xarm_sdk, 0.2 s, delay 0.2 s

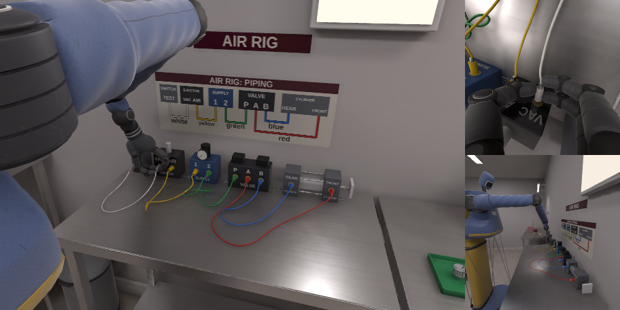R 845 36 40, 24 -28 -93, -16 93 -32, 7, tips 0 -21 159, 15 7 161, -15 10 160. Base. Camera -143 -530 636, 88 23 -43, 25 -97 1
arm.set_servo_cartesian([844.7, 35.9, 40.1, -160.8, 10.2, -167.0])
arm.set_gripper_position(39)
arm.move_thumb(0.0, -20.9, 158.9)
arm.move_index(15.2, 7.3, 161.4)
arm.move_middle(-15.2, 9.8, 160.0)
base.move(0.0, 0.0, 0.0)

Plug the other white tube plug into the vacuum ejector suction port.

arm.set_servo_cartesian([849.4, 35.9, 40.1, -160.8, 10.2, -166.9])
arm.set_gripper_position(0)
arm.move_thumb(0.0, -2.0, 149.0)
arm.move_index(15.2, -6.9, 151.7)
arm.move_middle(-15.2, -3.5, 152.2)
